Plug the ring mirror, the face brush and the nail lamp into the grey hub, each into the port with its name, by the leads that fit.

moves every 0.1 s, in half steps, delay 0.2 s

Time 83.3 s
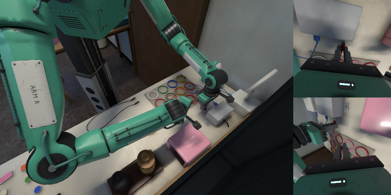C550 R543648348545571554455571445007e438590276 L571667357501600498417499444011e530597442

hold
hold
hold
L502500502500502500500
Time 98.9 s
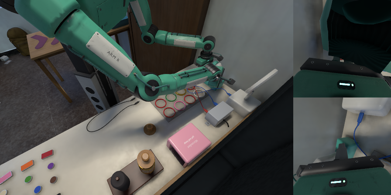C550 R606655401561568540468568434000e494594336 L589669431505599491415500447011e501612472

hold
R486526498497500506500 L505498493
R487510504498498502500 L502500498
R487508506 L500500500498500498500
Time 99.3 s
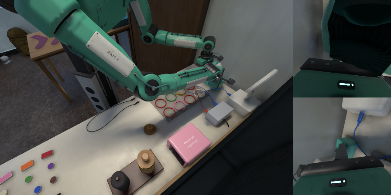C550 R606655401561568540468568434000e494594336 L589669431505599491416500447011e501612472

L498502502
R487508504
hold
L498500502502500500500
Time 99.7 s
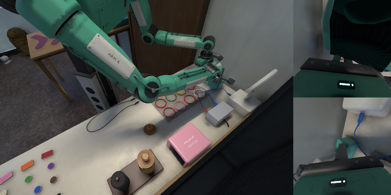C550 R606655401562568540469568434000e493595335 L589669431506599490415500447011e500612473

hold
hold
L498502502500500500510
hold
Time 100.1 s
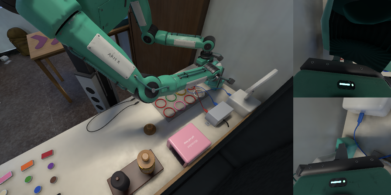C550 R606655401562568540468568434000e493595335 L589669431506599490415500447011e500612473

hold
L498498500
R489504505 L498494500
R489488507500498500500 L494476501
R485470506 L487456506500496500500
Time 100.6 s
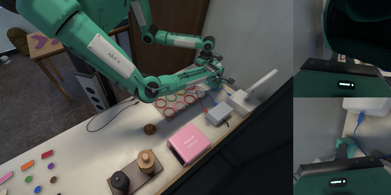C550 R606655401562568540468568434000e493595335 L589669432506599490415500447021e500612473

R476458487498490502500 L474452515500486500500e478506501
R457466462493480507500 L458460522502474500500
R436486439488468511500 L442474526502460502500
R419502428486460514500e492478396 L433486531502450502500
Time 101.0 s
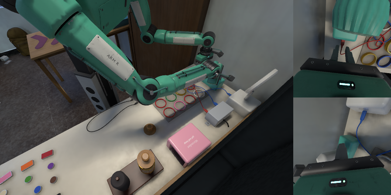C550 R603650401560569541470567432000e491596332 L587662434506599490418500443021e497613474

R410512435484454516500 L431494535502444502500
R410512453484452516500 L432496537502446502500
R420512493484458514500 L439496534502452502500
R436512523486466510500 L448498527502458502500
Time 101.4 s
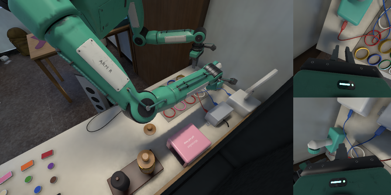C550 R588650388542578547484557420000e488593312 L574659440507600494441499419021e482616473

R454510538489474509500 L461498519502470502500
R470508530493482505500 L474498515502480502500
R484502516 L485498508500490500500
R492500503498496502500 L494498501500496500500
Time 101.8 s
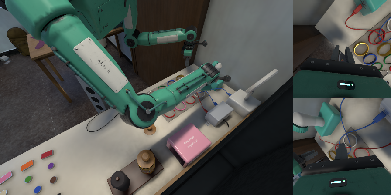C550 R574652391524585547501549413000e489590308 L563658446507600497468500405021e470616470

R496498499
R498498500500500500500
hold
hold
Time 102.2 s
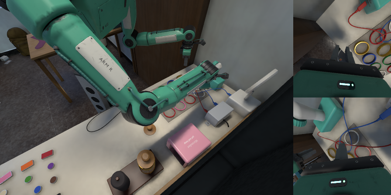C550 R572653393520586547504547412000e490590310 L562658447507600498473499404021e468616469

hold
R500500502 L496500499
hold
hold
hold
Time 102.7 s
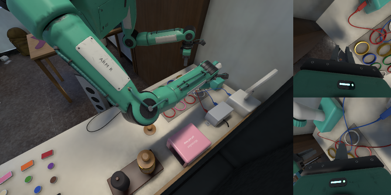C550 R572653393520586547504547412000e490590310 L562658447507600498473500404021e468616469

B497502496
L498498500 B490506484
B480513468
B470519452
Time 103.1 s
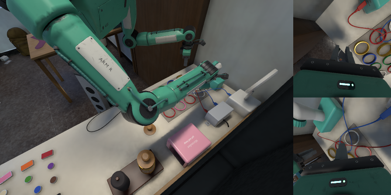C550 R572653393521586547504547412000e489590310 L562658447507600498472500404021e468616469

L493496505 B462525440
B458528433
B457529430
B459527433
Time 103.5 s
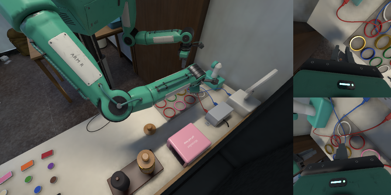C550 R559653385527586543490547412000e468590315 L556658440507600497458500409021e467616476

B463524440
B471519452
B480513468
B491506485
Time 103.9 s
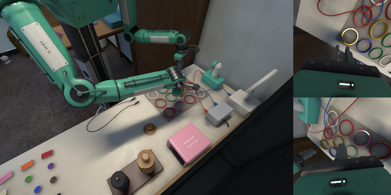C550 R541653380535586537474547416000e439590328 L549658434506600495442500419021e468616485

hold
hold
hold
hold
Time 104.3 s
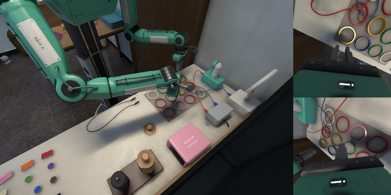C550 R538653379537586536471547417000e430590333 L548658433505600495439500421021e469616488

hold
hold
hold
hold
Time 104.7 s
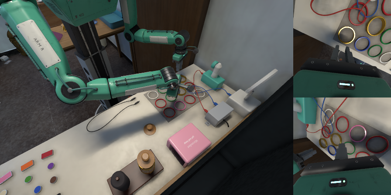C550 R538653379537586536471547417000e430590332 L548658433506600495439500421021e469616488

hold
hold
Le514498514
Le538494546
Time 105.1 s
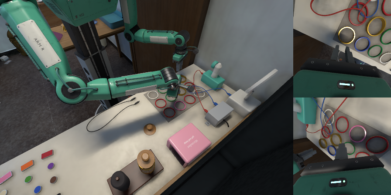C550 R538653378536586536471547417000e430590332 L548658433505600495439500421021e469616488

Le559488569
Le568482576
L498498500e573476573
Le575472567
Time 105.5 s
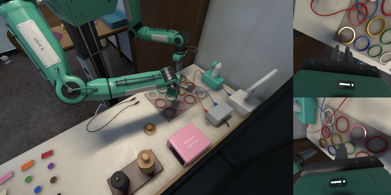C550 R538653379536586536471547417000e430590332 L548658433506600495439500421021e475615496

Le578468561
L496498499e579462557
Le582458552
Le583454544
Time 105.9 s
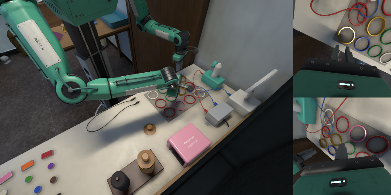C550 R538653379536586536471547417000e430590332 L548658433506600496439500421021e491609511

Le582452538
Le581448529
L496498499e580446523
Le578446517
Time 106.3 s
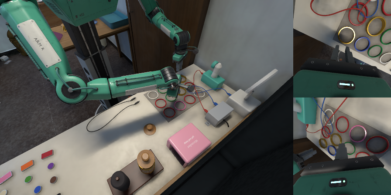C550 R538653379536586536471547417000e430590332 L548658433506600496439500421021e508600521

Le573446510
L498498500e570446506
L500498500
hold
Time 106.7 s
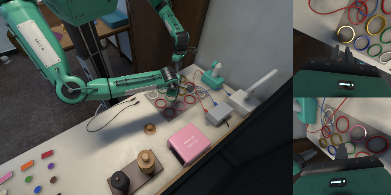C550 R538653379537586536471547417000e430591332 L547658433506600495439500421021e522589525

hold
hold
hold
R472500500495490503526 L486494488500486500505
R445502500489478507500 L473490474500470502500
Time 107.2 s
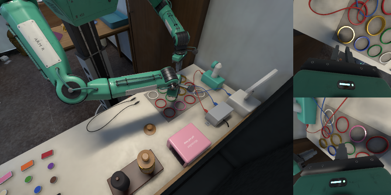C550 R538653379536586536471547417000e430590332 L547658433505600495439500421021e522589525

R419502501485466508500 L459484460502456502500
R403502501482456512500 L450480451502446502500
R389504501478450513500 L445480446502440502500
R385504500476448511500 L445482446502438502500
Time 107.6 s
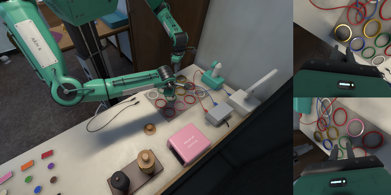C550 R529654379528590534481540410026e427589328 L543657428505600497455499411026e518595520

R391502501477450509500e477478460 L447480448500440502500
R401502498479454507500e483478465 L450482453500446502500
R422502497483464506500 L461486462500458502500
R442502498487474504500 L472490472500468502500
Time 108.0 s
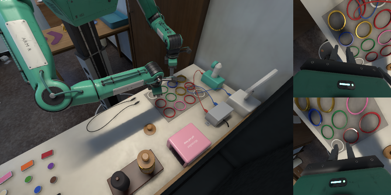C550 R506655379510596526513525404026e421586320 L532653417504600499497500400026e507606507

R460500500490482503500 L480492481500476502500e484510473
R465500501492484501500 L482494485500480500500
R460500500490480501500 L477494479500474500500
R446504498486474502500 L468494471498464502500
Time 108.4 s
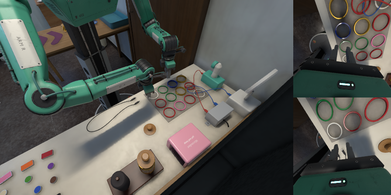C550 R493655379503598517532516407026e417583316 L525651410502600500523500403026e500610499

R440512498482468501500 L468502469498456502500
R444520498482466499500 L473512474500454502500
R466526499486470500500 L484520486500462502500
R488528498490478499500 L492522497500474502500
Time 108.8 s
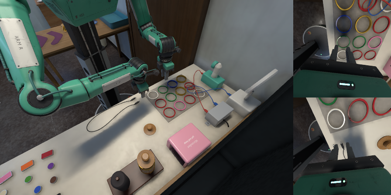C550 R483656379500600508548507413026e415582314 L520650405501600500546500411026e492614492

R500518502494488499500 L500516502498486500500
R500506502
hold
hold
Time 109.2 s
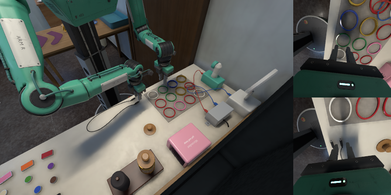C550 R479662378500600500562500422026e416582315 L518654403500600500563500422026e486615489

hold
hold
hold
hold
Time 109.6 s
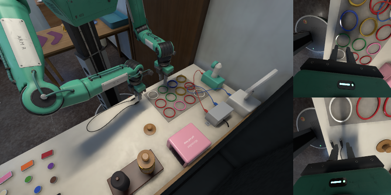C550 R479662378500600500562500422026e416582315 L518655403500600500563500423026e485615489

hold
hold
R500500502
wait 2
R498498502
R490510499
R477528493500498500500
R473544490500496500500
R479550491
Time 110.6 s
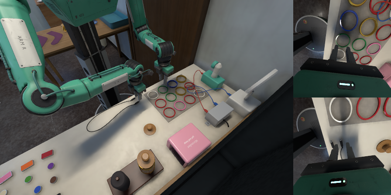C550 R478663378500600500562500422026e416582315 L518655403500600500563500423026e485615489

R488544496
R494532499e503506506
R500518502
R500508500
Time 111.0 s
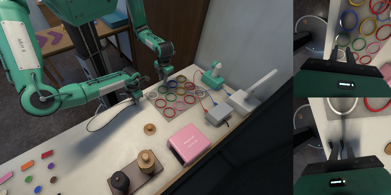C550 R474672377500600500564500423026e412585316 L518655403500600500563500423026e485615489

hold
hold
R498500502498500500474
hold
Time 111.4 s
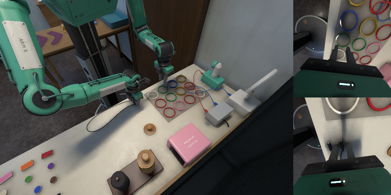C550 R474675377500600500564500423026e413585316 L518655403500600500563500423026e485615489

hold
R500500498500500500500
R500486498 L487500506
R500460498 L468506516
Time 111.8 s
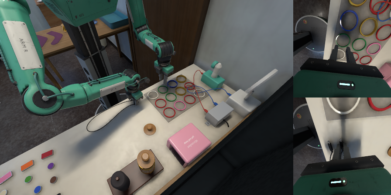C550 R474675377500600500564500423010e413585317 L518655403500600500563500423026e485615489

R493438481508500503500 L443510516e472500524
R479432451523502507500 L420510507
R470440425535504511500 L405512489
R471450421537504511500 L396510463
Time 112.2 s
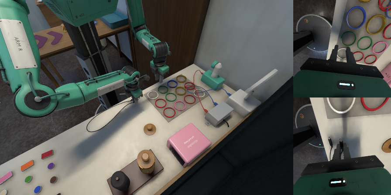C550 R473666374498600504564504423010e412582313 L510656405500600500563500423026e482615492

R475462434531502510500 L398508449e453504461
R482472453521502507500 L403506446e456504453
R489478466515502506500 L412508449e458502454
R488480470515500506500 L422508455e461500458
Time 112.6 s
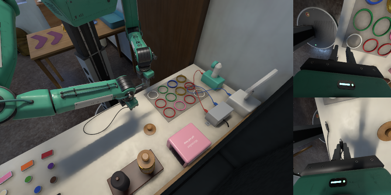C550 R467657359492596527561527425010e398571302 L489658398501600500563500422026e471616489

R488486470517500506500 L440510467
R487496474519502507500 L462514481
R492502483516502504500 L481514491
hold
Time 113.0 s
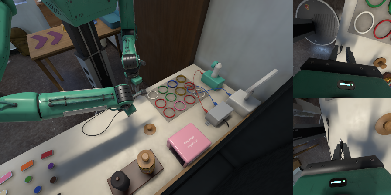C550 R465654353489592537559536428010e393567299 L475660389501600500563500422026e463616481

L500500502
hold
hold
hold
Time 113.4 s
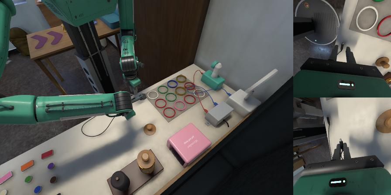C550 R464654350487589544558542430010e391567299 L472662388500600500563500422026e461616480

hold
hold
L503500505
hold
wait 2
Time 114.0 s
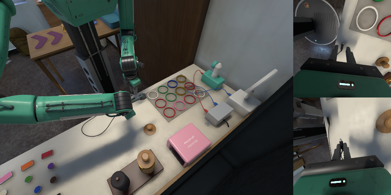C550 R464654350487589543558542430010e391567299 L472662388500600500563500422026e461616480

L487518490
L477538479500502500500
L477550479
L484550486
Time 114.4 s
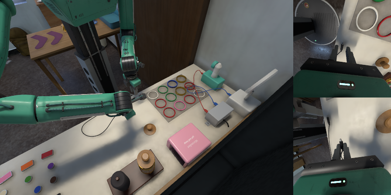C550 R464654350487589543558542430010e391567299 L472664387500600500563500422026e461616480

L493540495
L498526500e509502495
L500514502
hold
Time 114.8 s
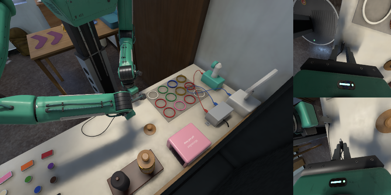C550 R464654350487589543558542430010e391567299 L468674384500600500562500422026e460616477

hold
hold
L500502502500500500474
hold
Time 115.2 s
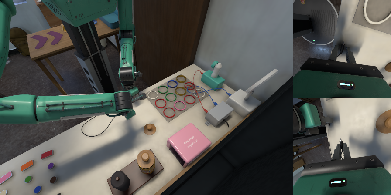C550 R464654350487589543558542430010e391567299 L468675384500600500562500422026e461616476

hold
R500498502
R502486502498504502500 L502488502
R504468501496510501500 L502462502
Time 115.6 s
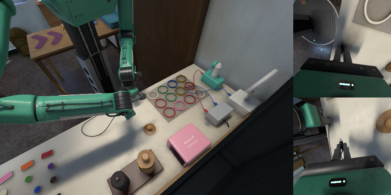C550 R464654350487589543558542430010e391567299 L468675384500600500562500422009e461616476

R506444499494516499500 L508430497494504499500
R508424499494520499500e483464479 L518404490486514496500e519502509
R510408497492526501500e483456477 L530388486477522491500e537502511
R513398496492530501500e483456479 L541380481473526488500e547502509
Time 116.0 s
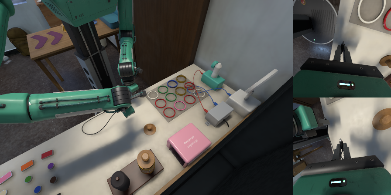C550 R465646350491590542552540424010e390565297 L470665383500600497561498421009e460616477

R513394494490530501500e482456481 L545376478471528488500e552502501
R513392494490530501500e486456482 L544374476469528490500e555502496
R515392494492532499500e492458483 L542374476469530490500e560500490
R517394494492534499500 L542374476469530488500e561498482
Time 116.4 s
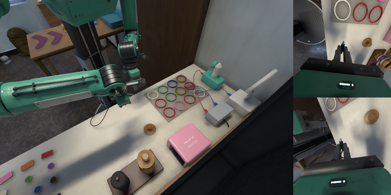C550 R468625348499593536535534413010e386556293 L478640378506597477544477413009e469617479

R521402491490532501500 L544374476469530488500e566494475
R530418486490530501500 L550376477470530486500e571492470
R537442483492526501500 L566390477476530483500e581486467
R535466483496520501500 L586410476483530479500e595478467
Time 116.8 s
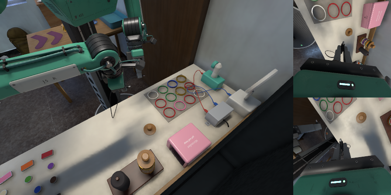C550 R472604346507595529513528405010e385547290 L487614372506589455522455414009e481616476

R530484484496514501500 L606436476491528477500e604470476
R526494487498510502500 L622466481498524471500e607466489
R528498486496510501500 L629484484504520468500
R539498481496512501500 L633494484506520469500
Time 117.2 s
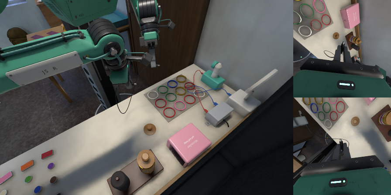C550 R479598341509597524500524403010e390543289 L506597367509583444496445417009e500612469

R548498476494516501500 L633496486508520469500
R553498471494518501500 L632498492508520469500
R546498474496516501500 L621498503508518469500
R535498483498512502500 L605498515508516473500
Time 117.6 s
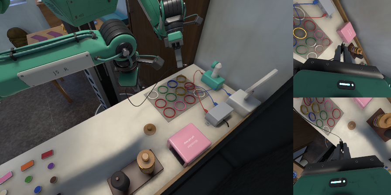C550 R487598337510597520490521403010e396544289 L534596363519582446471452417009e520604470

R526500487496510501500 L578496521507512479500
R524502487496510499500 L552496521506508487500
R527516484496514501500 L535500521505506491500e526480520
R533536480495520503500 L535504521507506491500
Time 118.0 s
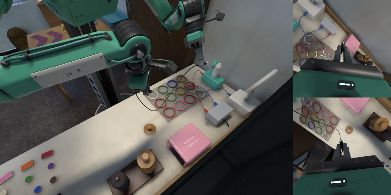C550 R495598332510598517481519404010e402544290 L554596365528581448455463418009e532596475

R535556481495524505500 L545520524513510494500
R529568484493526505500e532522515 L555544526519518497500
R518574488493526505500 L557564524522522499500
R513572492495524505500 L548576517526522504500
